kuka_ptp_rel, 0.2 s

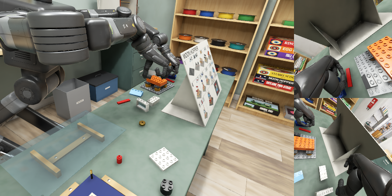R joints 107 42 -95 114 62 -71 67, 532 -101 897, 1 -1 -100, 98 20 0, 24, tips 17 19 106, 16 74 108, 6 43 74, -10 40 66, -22 39 59. L joints 107 44 -116 83 89 -34 14, 638 228 794, 0 0 -100, -88 47 0, 0, tips 17 -39 106, 19 -51 108, 6 -44 68, -10 -41 61, -21 -40 55. Torso joints 189. Base. Camera 492 -760 1173, 1 87 -49, 100 3 8

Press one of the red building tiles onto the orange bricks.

R: GRIP(24.4)
L: PTP_REL {A1 -2.35, A2 -0.43, A3 0.28, A4 -1.30, A5 -0.16, A6 1.52, A7 -1.24}
